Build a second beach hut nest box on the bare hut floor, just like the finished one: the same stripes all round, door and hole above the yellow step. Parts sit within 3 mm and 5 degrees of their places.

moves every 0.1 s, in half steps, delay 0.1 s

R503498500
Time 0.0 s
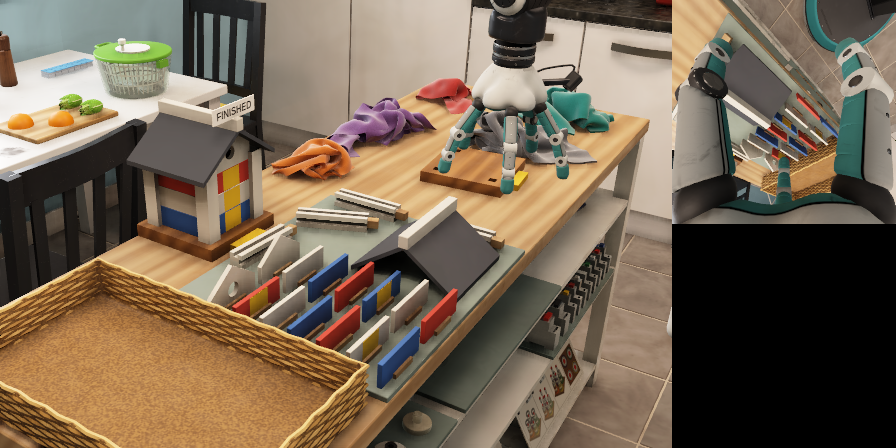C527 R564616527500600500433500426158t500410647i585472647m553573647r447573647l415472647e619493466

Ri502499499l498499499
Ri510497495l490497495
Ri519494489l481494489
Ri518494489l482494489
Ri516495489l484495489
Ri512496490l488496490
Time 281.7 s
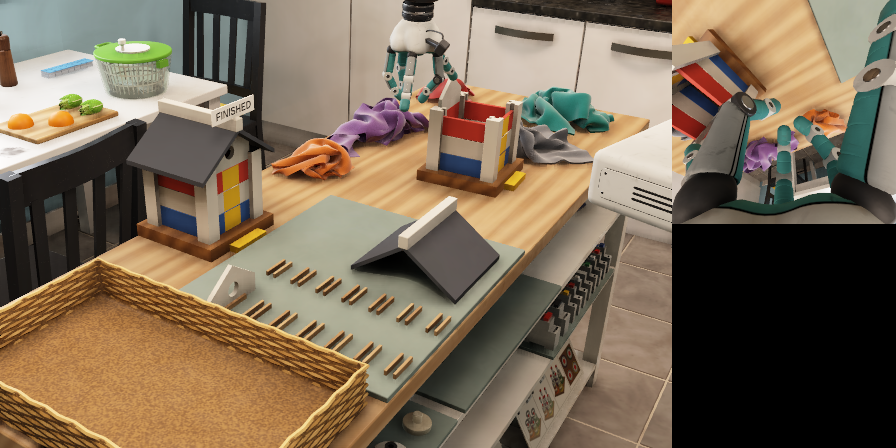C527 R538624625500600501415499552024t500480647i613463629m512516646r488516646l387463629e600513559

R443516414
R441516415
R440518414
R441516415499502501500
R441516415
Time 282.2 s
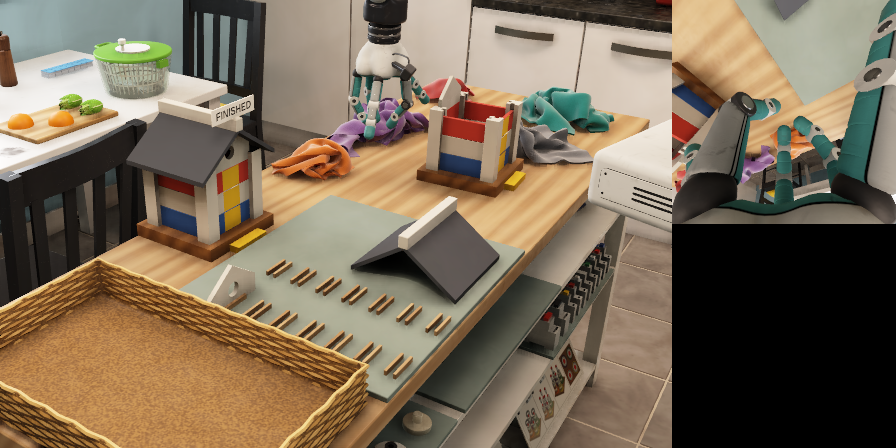C527 R521629602500600501415500553024t500480647i613463629m512516646r488516646l387463629e591513550

R441516415
R441516412
R443516414
R443516414500502500500
R441514415
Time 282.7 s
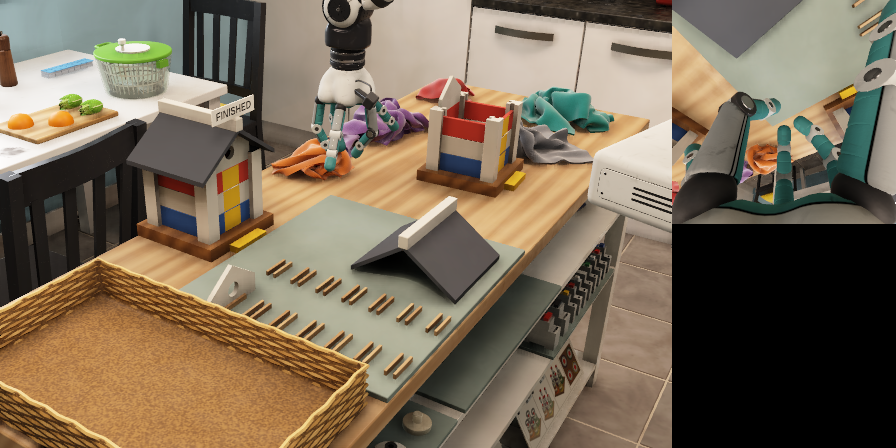C527 R504634578500600501416500553024t500480647i613463629m512516646r488516646l387463629e582518541

R441516415
R441516415499500501500
R441516415
R441516415
R441516412499502501500
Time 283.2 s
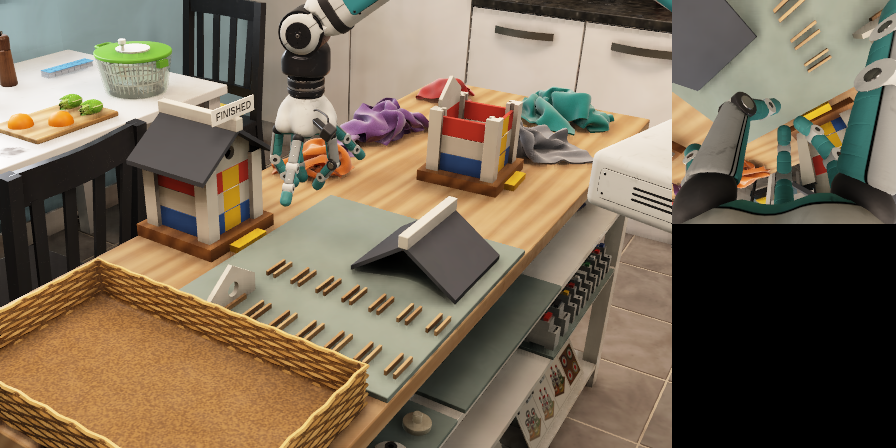C527 R486640552501600501416500554024t500480647i613463629m512516646r488516646l387463629e572527531

R441516412
R441516415
R441516415
R441516415
R444516418499502501500
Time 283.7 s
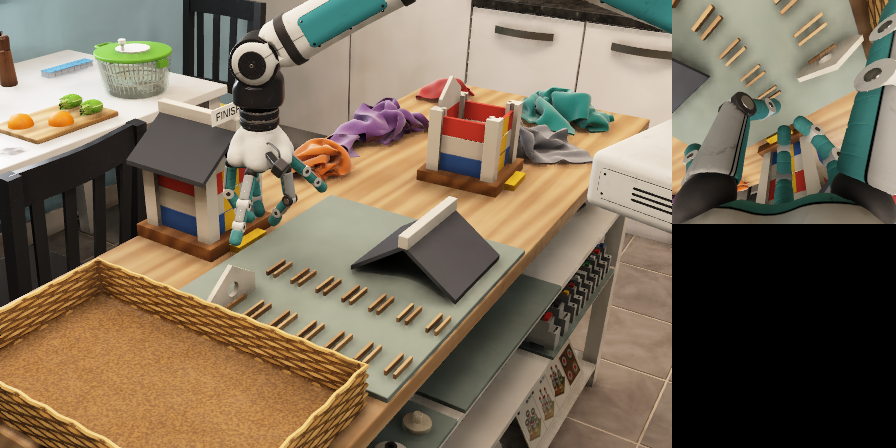C527 R470644531501600500417500555024t500480647i613463629m512516646r488516646l387463629e563542521

R458526435
R473532457
R489522480i499500500
hold
hold
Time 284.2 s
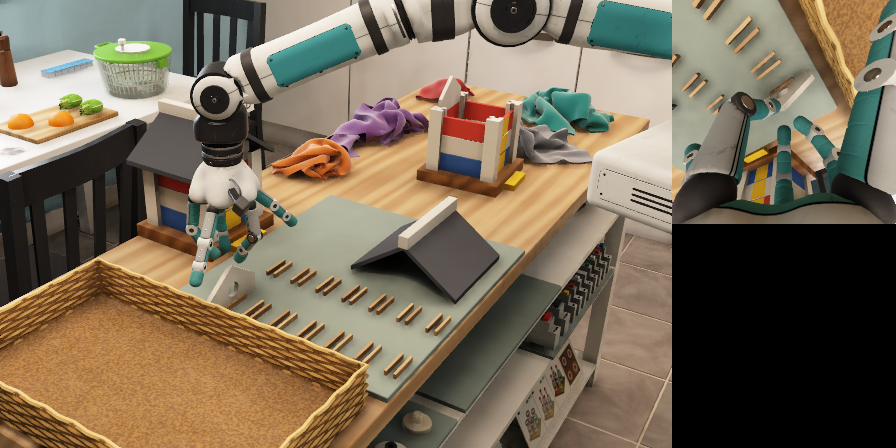C527 R461651518500600500417500556024t500480647i611464631m512516646r488516646l387463629e558555516

Ri503499497
Ri504499496
Ri504499496
Ri504499496
R504496502
Ri504499496
hold
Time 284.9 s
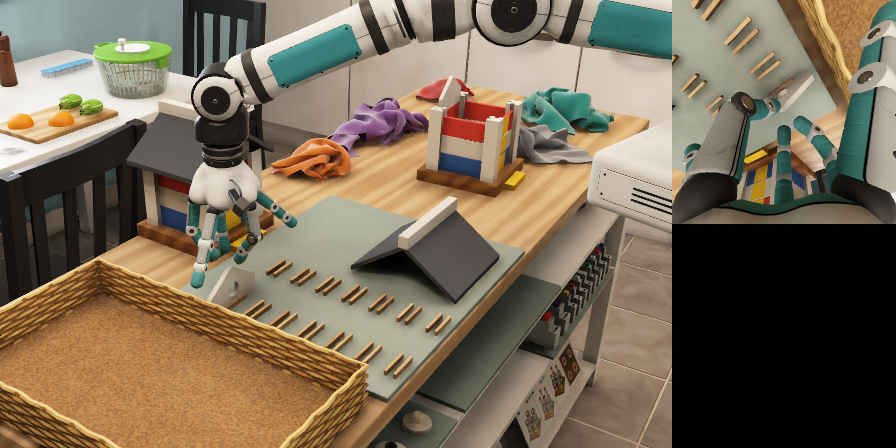C527 R461650518500600500417500556024t500480647i610464631m512516646r488516646l387463629e559555516

hold
R504506499
R504516499
R504526499
R503532500t500502500i502499498r501499500
R504530502t500505500m498497500r503496500
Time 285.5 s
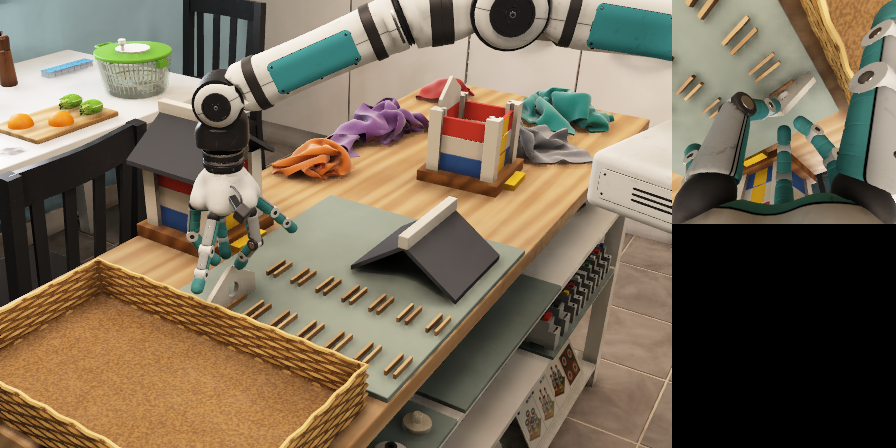C527 R462656518500600500417500556024t500480647i610464631m512516646r488516646l387463629e558559516

R504520502t500505500
R504508499t500505500m498497500r503496500
R504500499t500505500m497497500r503496500
Rt500505500m497497500r503496500
Rt500505500m497497500r503496500
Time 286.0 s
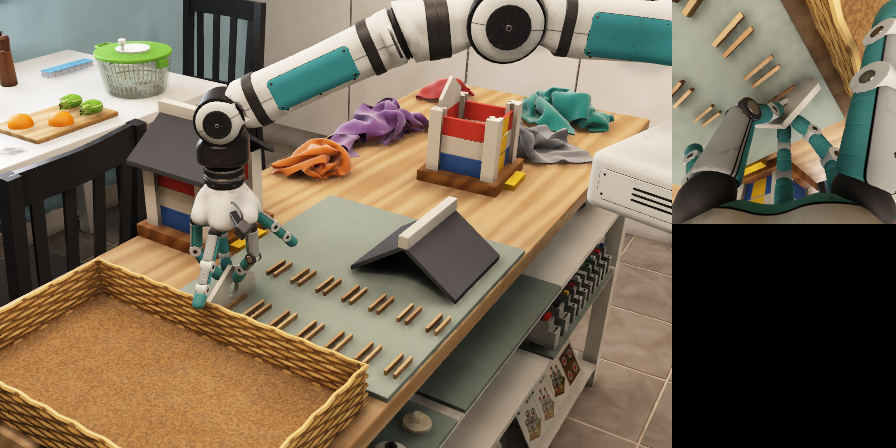C527 R462659518500600500417500556011t500488647i611464631m509513646r492511647l387463629e558561516

Rt500505500m497496500r503495500
Rt500500499m498496500r500499499
Rm497495500
Rt500509496m497495497r505493496
R503488500t500521488i499500501m491488491r511485490l505502504
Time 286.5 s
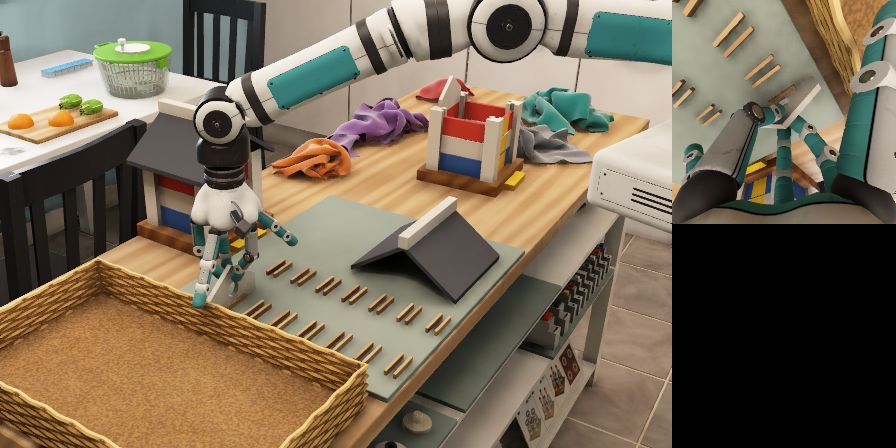C527 R462659518500600500417500556007t500488647i611464631m507509648r493510647l387463629e558561516

R504474499t500530479i496501503m487482483r516478482l506502505
R504454499t500531476i494502505m485479480r517475479l506502505
R508442503t500529477i493502505l506502505
R524442522i494502505r516475479l506502505
R543452542500498497500i494502504l506502504
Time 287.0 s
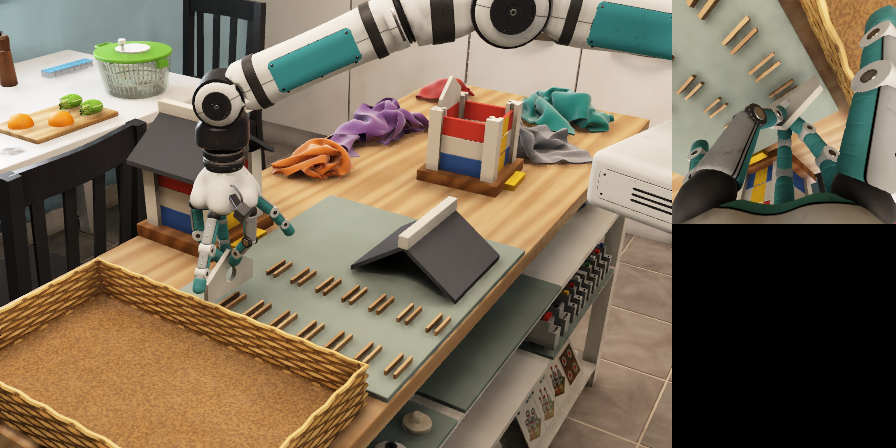C527 R462649519500600500417500556004t500491647i604466636m506509646r495509647l395466635e560550517

R561462561499498496500i494502504l506502504
R572470573496500496500l506502504
R577472575496500496500i495502503m486479482r515475479l507502504
R577472575497498494500i494502503l507502504
R576472574497498494500l507502504
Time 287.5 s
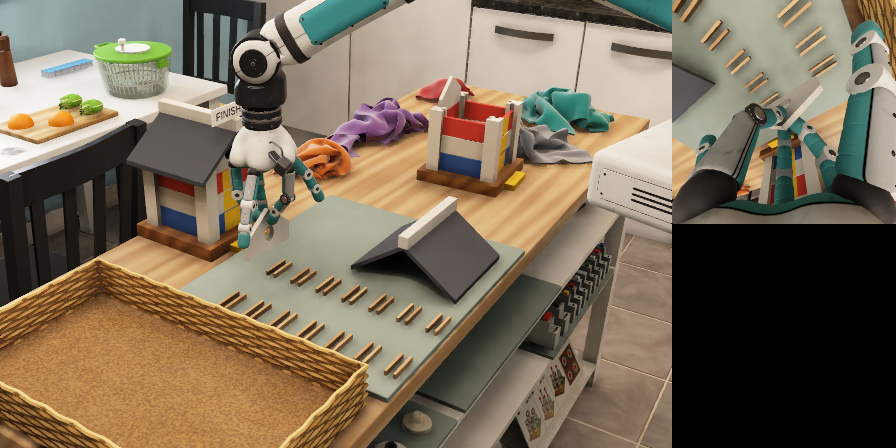C527 R480641537503600497416504555004t500491647i597468641m506509646r495509647l404469642e569530526

R576472577497500494500i495502502l506502503
R576472577497500494500i496502502
R576472577497498494500
R577474575497498494500r515474478
R577474575497500494500
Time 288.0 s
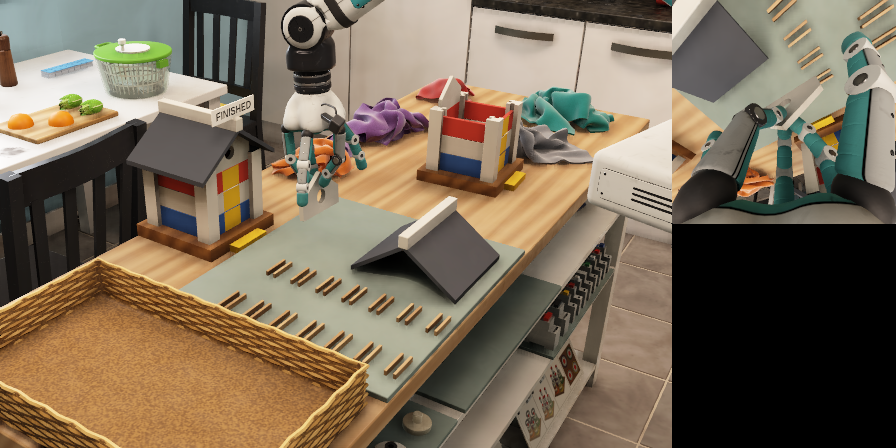C527 R500634558507600495416509553004t500491647i590471645m506509646r495509647l411471645e580518536

R576472577499500493500
R576472577
R576474574499498496500
R577474575497498494500
R576474577497500494500
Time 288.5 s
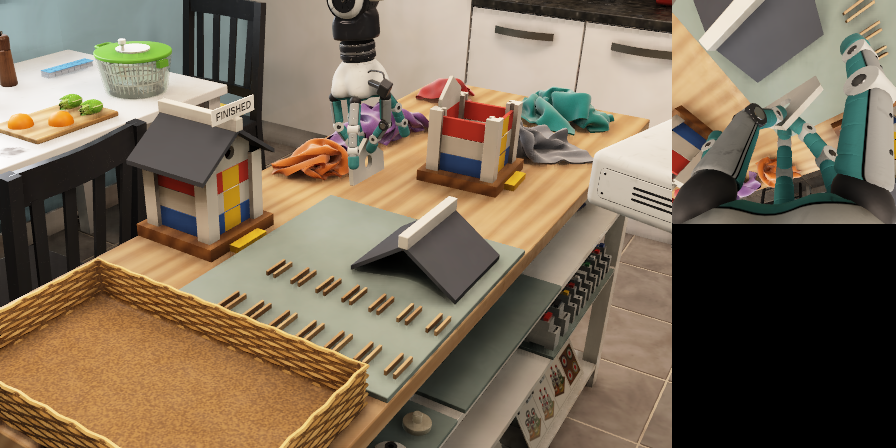C527 R520627579512599493416514552004t500491647i590471645m506509646r494509647l411471645e590511544

R576472577497500494500
R576472577497498494500t500528478r514473477
R575474575497498494500
R576476577497500494500
R577476575499500496500
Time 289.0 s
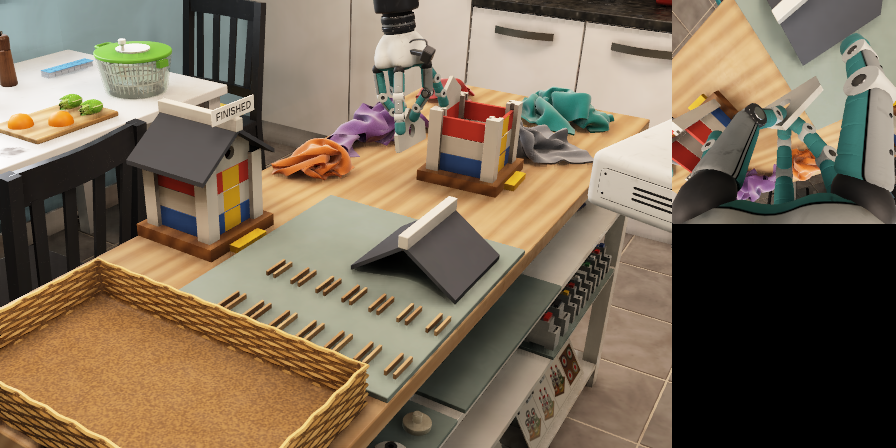C527 R540621600516598489416520551004t500491647i590471645m506509646r494509647l411471645e600508552

R577480575499498496500
R577486575497498494500
R577494578497500494500
R577496578499500496500
R579498577497498494500
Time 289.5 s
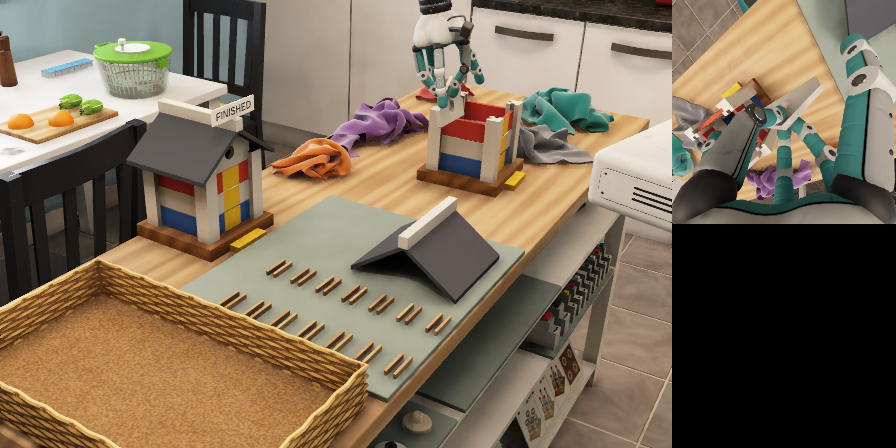C527 R563617624521597487417525550004t500491647i590471645m506509646r494509647l411471645e607509561

R580498578497498494500
R577500578499498496500
R576500577499498496500
R575502573497500494500
R566504564500500494500m487480483r514472477
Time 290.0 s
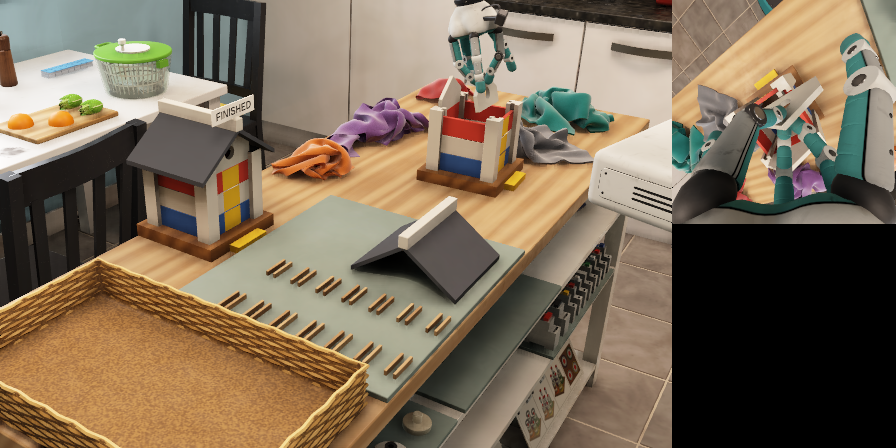C527 R581617643525596485417529548004t500491647i590471645m506509646r494509647l411471645e613516573

R541512541
R517518515
R503514500
hold
hold
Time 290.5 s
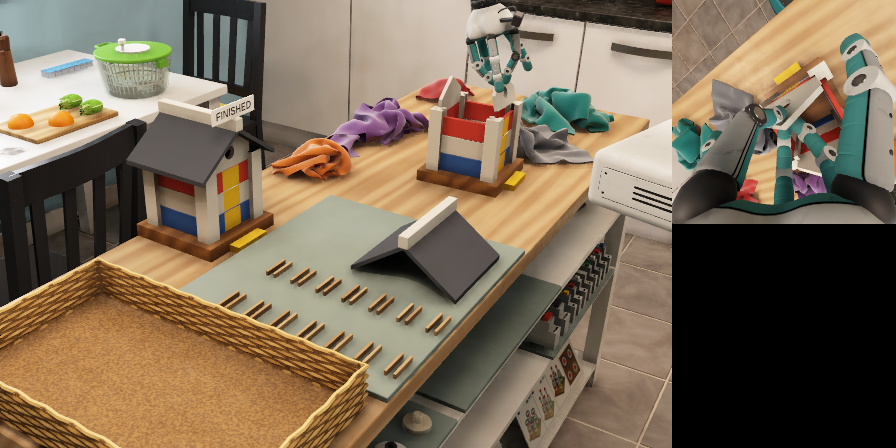C527 R589621650527595485418531548004t500491647i590471645m506509646r494508647l411471645e614520577

R501496499500500500500
Rr514471476
hold
R503500497501498499500
R503502497503498497500
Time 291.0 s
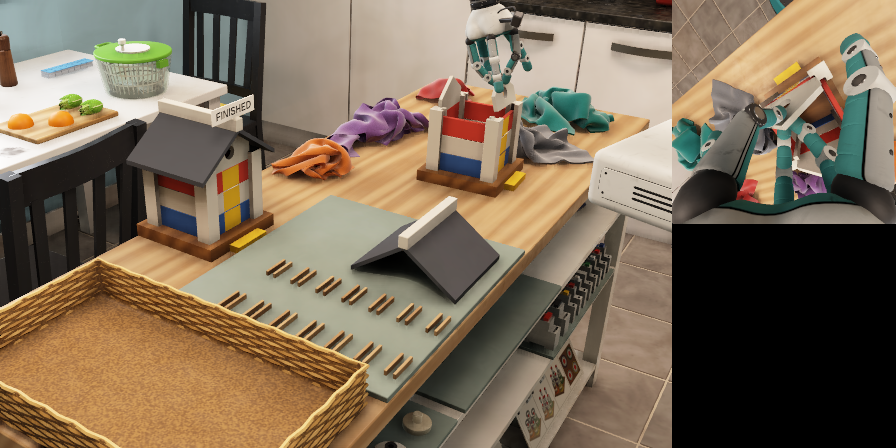C527 R589621651527595485418531548004t500491647i590471645m506509646r494508647l411471645e614520576

R502506496504498499500
R502508496504496499500
R503506497
R501504499501500499500
R500504500
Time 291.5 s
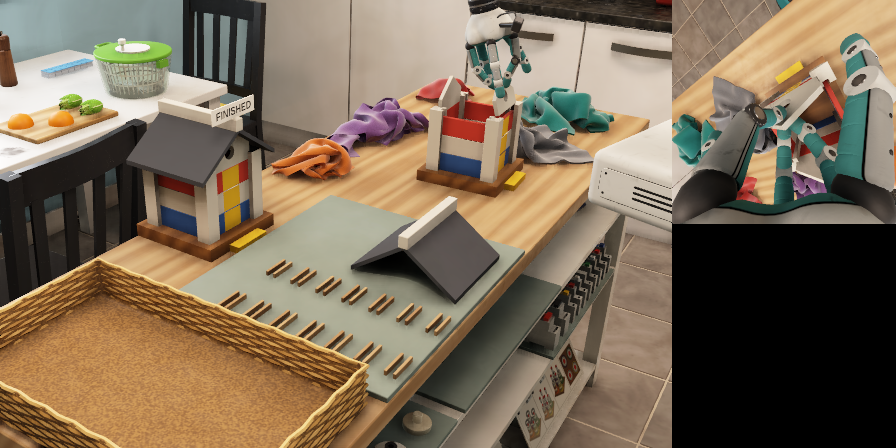C527 R589622650529595488417531547004t500491647i590471645m506509646r494508647l411471645e613519576

hold
R500500500t501528479r513471475
R500498500
R501498499503500503500
R504498496504500507500
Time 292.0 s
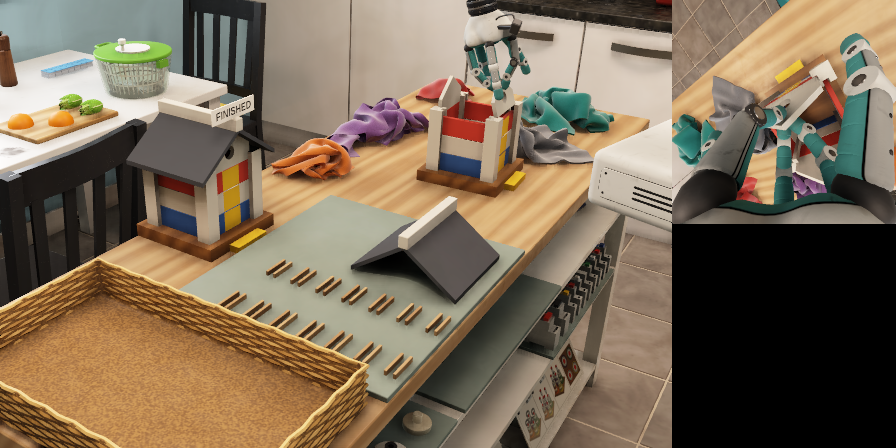C527 R588623651529595488417531547004t500491647i590471645m506509646r494508647l411471645e613519576

R509498495505500511500
R512498492510500516500
R514496492512500519500
R516498490512500522500
R514500492512500522500
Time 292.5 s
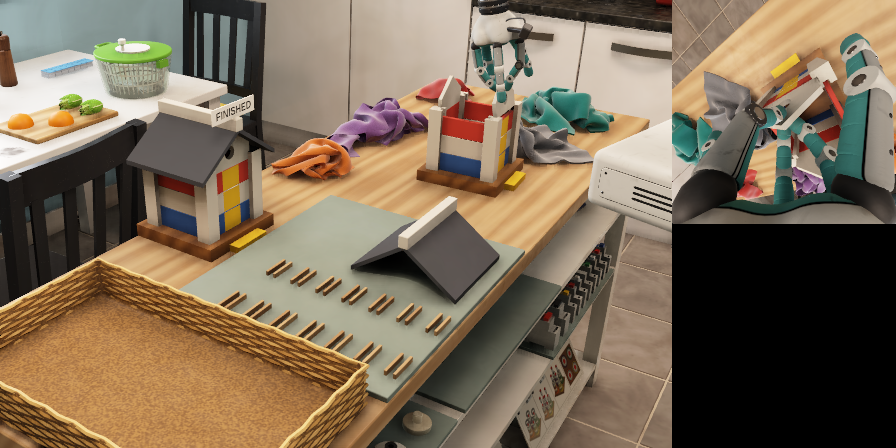C527 R591623649514599497414513549003t500491647i590471645m506509646r494508647l411471645e619511570

R513500493512500519500
R511498495508500514500
R507498496505500509500m488480484r513470475
hold
hold
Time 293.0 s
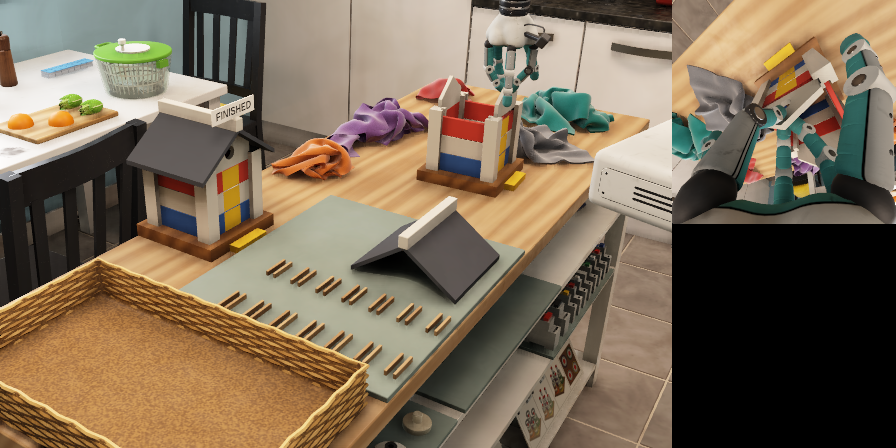C527 R592624648503600504413500550003t500491647i590471645m506509646r494508647l411471645e623506567

hold
R503498497
R503500497
R501504499
R501508499
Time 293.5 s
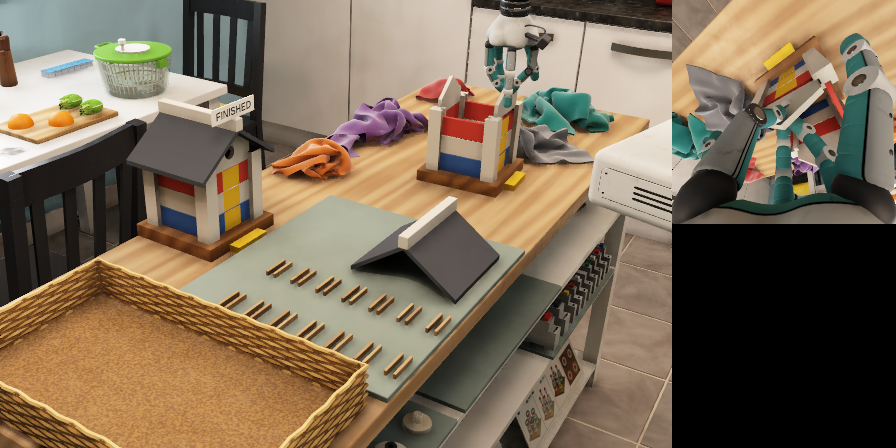C527 R592624648503600504413500550003t500491647i590471645m506509646r494508647l411471645e623506567

R501510499m489480484r514470474
Rt500515491m494490493r508484489
R501502499t500501500m499500500r500499500
Rt500499500m500501500r499500500
Rm500501500r499500500
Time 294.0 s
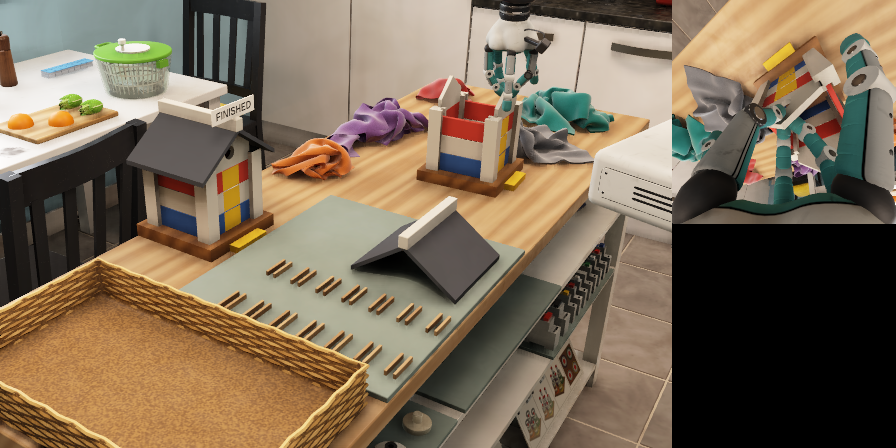C527 R592626648503600504413500550007t500489648i590471645m506510647r493509648l411471645e623507567

Rt500500499m500500499r500500499
Rt500500499m501500499r500500499
Rt500496499i502499499m503503500r497503499l498500499
Rt500492499i512496493m504505500r496506499l488496493
Ri516495491m503504500r496506499l487496492
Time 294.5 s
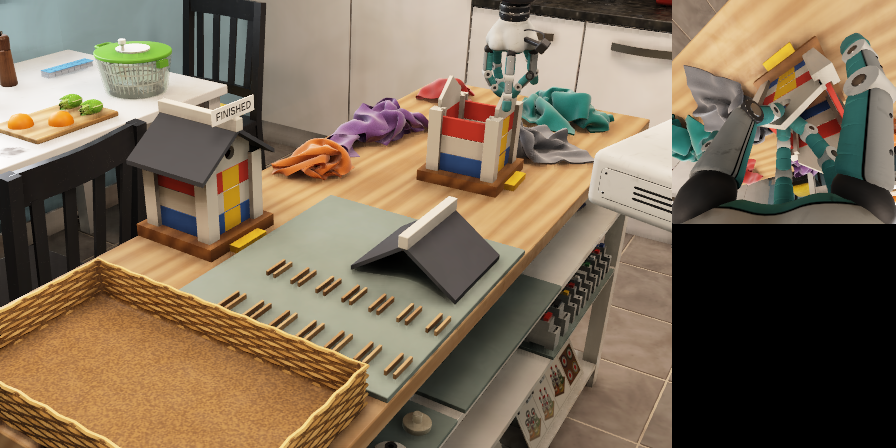C527 R592626648503600504413501550014t500485647i592470644m509512646r491511646l409470644e623507567

Rt500497499i515495490r498504500l487496492
Ri512496491r500501501l489496492
Rt500501500i505498495m500500501l491497494
Ri508497493l493498494
Rl494498495
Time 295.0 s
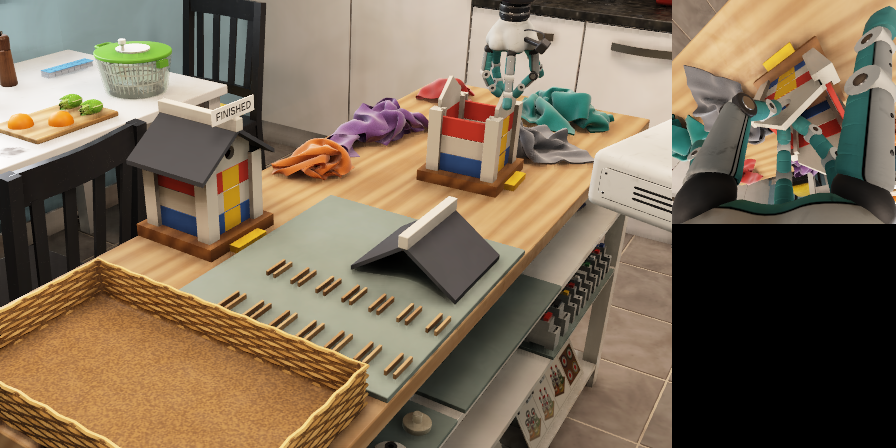C527 R592626648503600504413501550020t500482646i607466635m511515647r489515647l391464632e623507567

hold
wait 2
Ri501500499
R502500496
hold
R500498497
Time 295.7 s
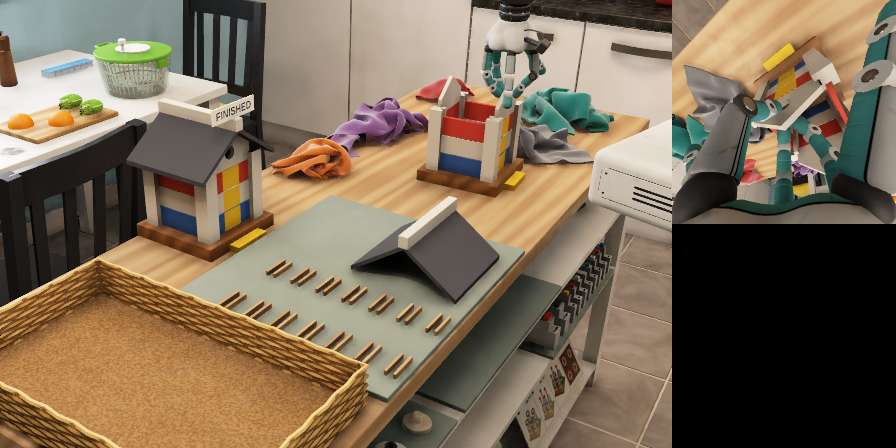C527 R592626648503600504413501550020t500482646i612464630m510515647r489515647l387463629e623507567

Ri502499498
hold
R501496499
R501486499i500500499
R501474499
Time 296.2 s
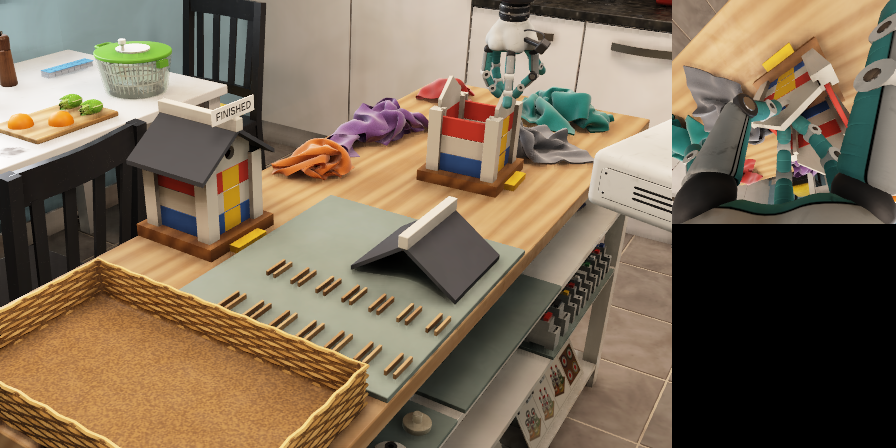C527 R592624648503600504413500550020t500482646i612464630m510515647r489515647l387463629e623506567

R502456496
R497448489499500501500t500499500i503499497m501501500r499501500
R480470458t500495500i504499496m503504500r497504500
R464500427t500493500i504499496m504506500r496505500
R454516408500502500500i504499496m504505500
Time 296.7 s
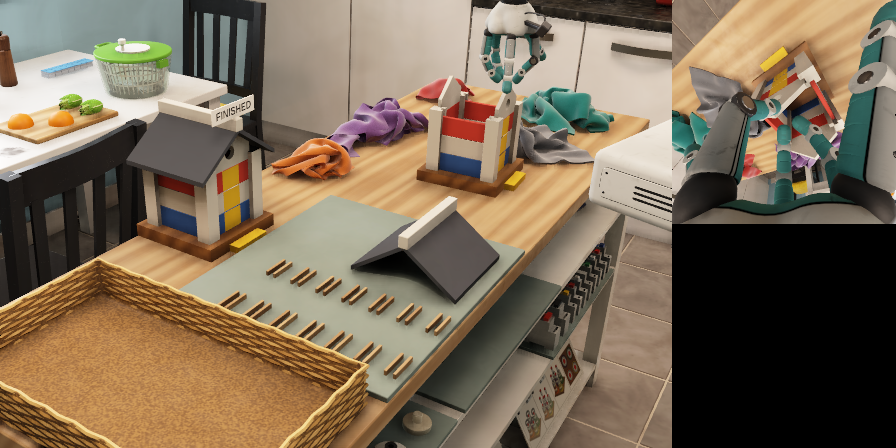C527 R587618637502600504413500550029t500476646i610465632m513518647r487518647l387463629e624501559

R453520404499502501500t500497500r498503500
R453522404499502501500i504498496
R454522406499502501500
R453522404499502501500
R453520404496502501500
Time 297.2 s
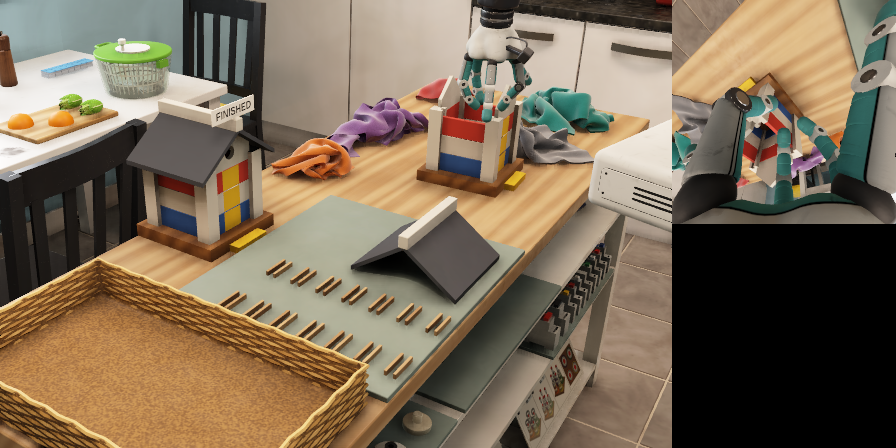C527 R575624613502600503414500552034t500475646i612463630m515520647r485520647l387463629e620496548

R453520407496502501500i501500499
R454522406499502501500
R454522406499502501500
R454520406497502503500
R453520407497502503500
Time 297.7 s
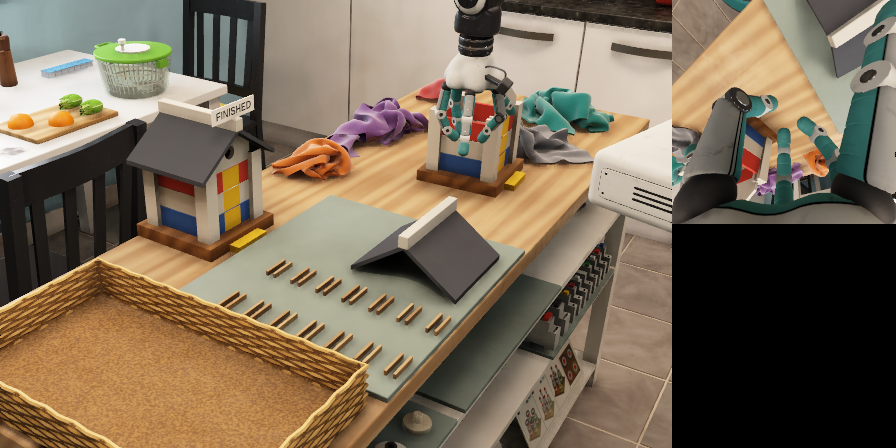C527 R561630588502600502415500553034t500475646i611464631m515520647r485520647l387463629e614495540

R453522407
R454522406499502501500
R454522406497502503500
R454520406497502503500
R456522410
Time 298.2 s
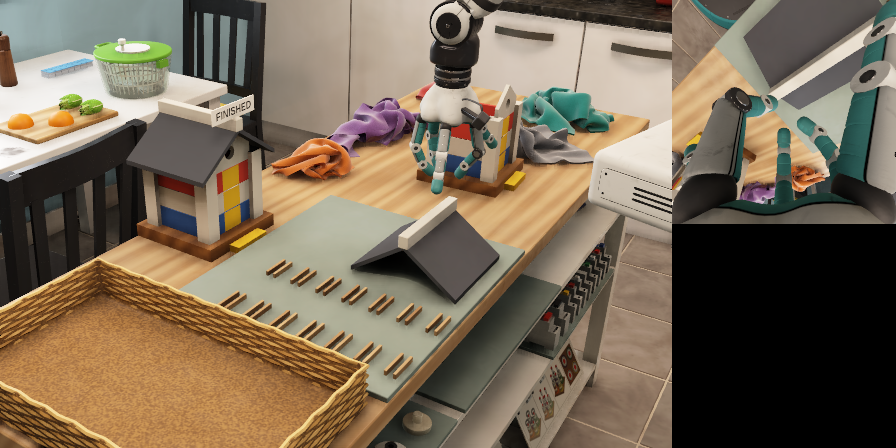C527 R546637559501600501417500555034t500475646i611464631m515520647r485520647l387463629e606496532

R465530428499502501500
R477536453
R491524479
R500506494
hold
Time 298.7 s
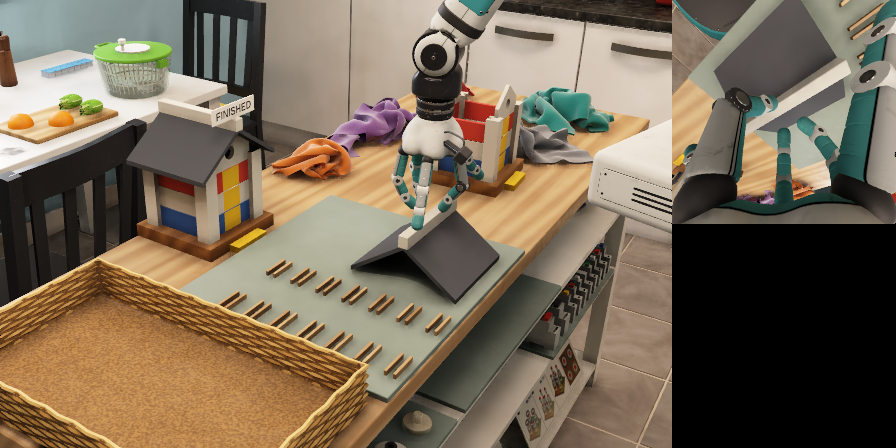C527 R542643550500600500417500556034t500475646i611464631m515520647r485520647l387463629e599499530

hold
hold
hold
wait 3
R503508503499500501500
R503520503
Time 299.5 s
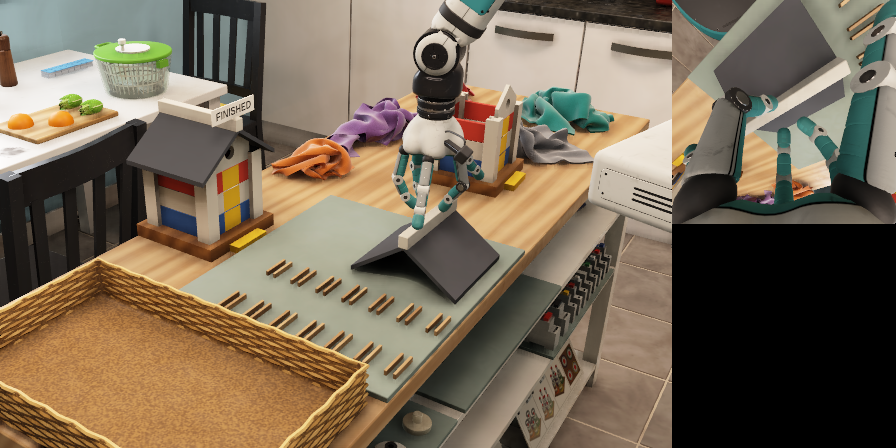C527 R542645551500600500417500556034t500475646i611464631m515520647r485520647l387463629e599499530

R504530502
R504534499t500501500m499498500r501498500
R503526500t500505500m497495500r503496500
R503516500r503496500
R503508500t500505500m496495500r503496500
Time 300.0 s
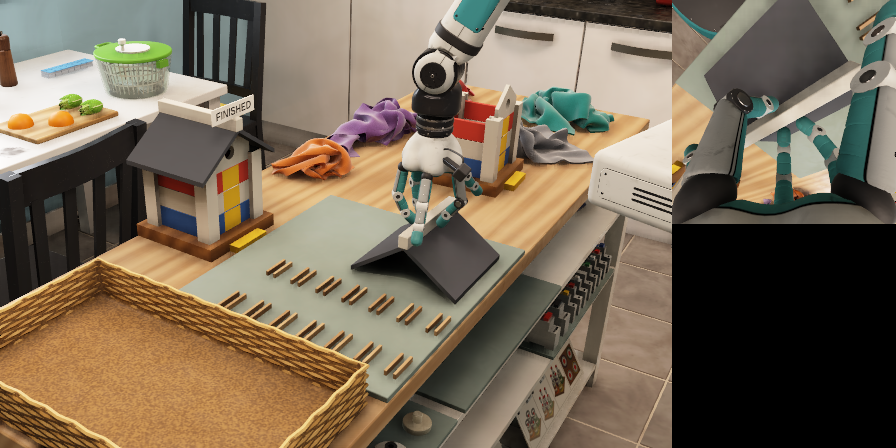C527 R542652551500600500417500556026t500479646i611464631m512517647r488517647l387463629e594503532

R504502499t500505500m496495500r503495500
Rt500505500m496495500r503495500
Rt500505500m496495499r504495499
Rt500499500m499499499r503497499
Rt500511493i500500499m493490493r507491494l503501502
Rt500522485i498501502m488482487r511483488l505502505
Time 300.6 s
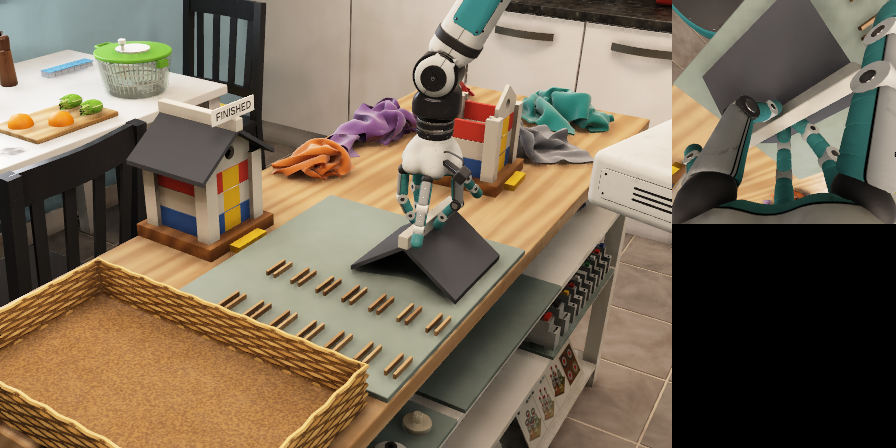C527 R542652551500600500417500556017t500482647i611464631m509513647r491513647l387463629e594503532

R503494500t500530478i495502504m485477482r514478482l506502505
R504476504i494502505m487478483l506502505
R508456512500504500500i494502505r512480484l506502505
R517440539500518500500t500528480i494502505m489479484l506502505
R525432567500530500500m489478484r511479484l506502504
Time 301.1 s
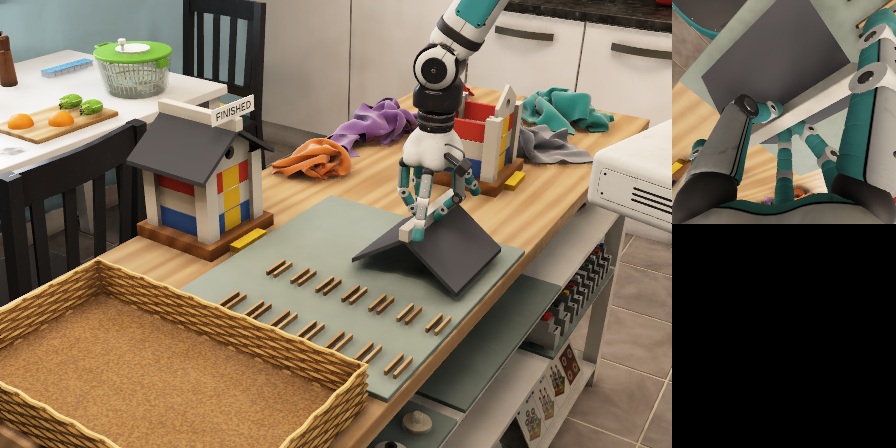C527 R543646553500600500419500558012t500484646i604466637m506511646r493511646l395466636e600499532

R531430581500534500500l506502504
R532430586500534500500r510479484l505502503
R533430584500536500500m490478484l506502504
R532432583500536500500
R532432583501536499500l505502503
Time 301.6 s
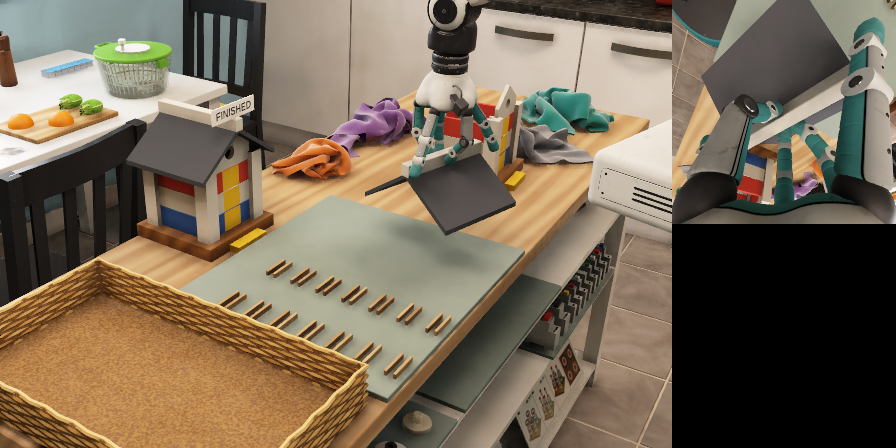C527 R551626577499600499444500583012t500484646i600468640m506511646r493511645l405469642e613494536

R533432584501536499500
R532430586500536500500r509478484l501500500
R532430586500534500500m491477483l501500500
R532432583501534499500
R533432581501536499500m491477484l503501501
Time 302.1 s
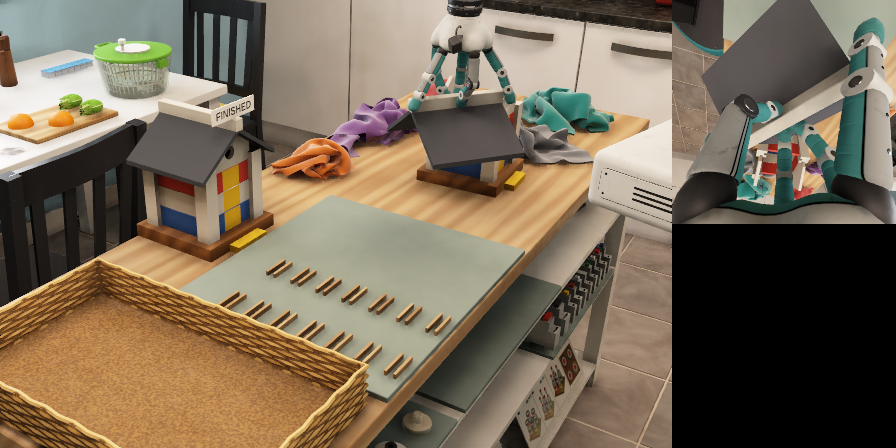C527 R559609598499600499472500596012t500484646i600468640m507511646r493511645l408470644e621492539

R532432583501536499500
R533434584500536500500
R533448584500536500500m492477484r508478484
R533464587501534499500
R533490587501534499500
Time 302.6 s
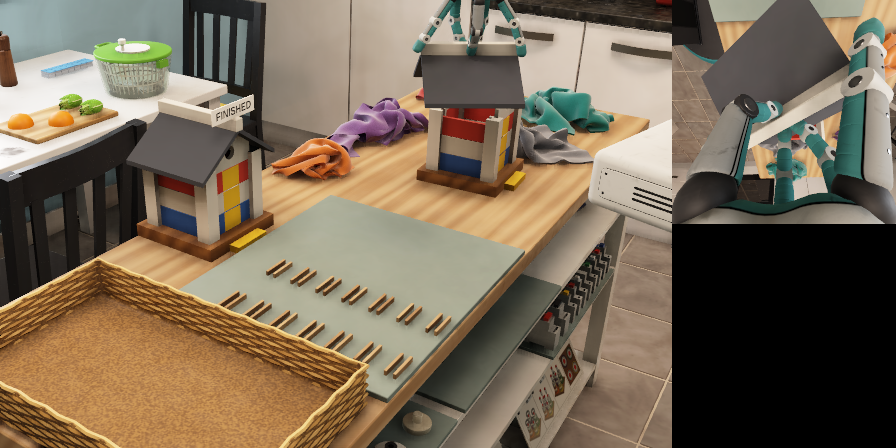C527 R567594621499600500506501600012t500484646i600468640m507511646r493511645l410471645e623494546

R535516589500536500500
R535536589500536500500m493477485r507478485
R535546589501534499500
R535552589503534500500
R532550583503532500500
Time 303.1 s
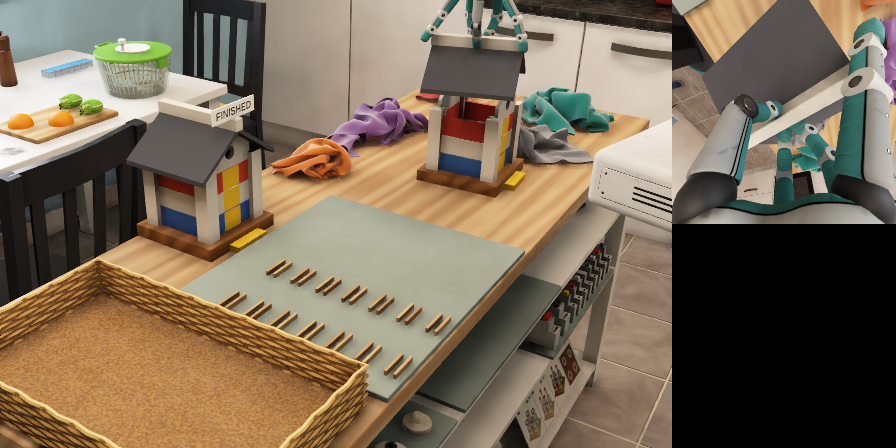C527 R575601646500600499538501592012t500483646i600468640m507511646r493511645l410471645e620505564

R523542553503522500500
R511532523501510501500t500529479m494476485r506477485
R503516503
R501502499
R500498497501500499500
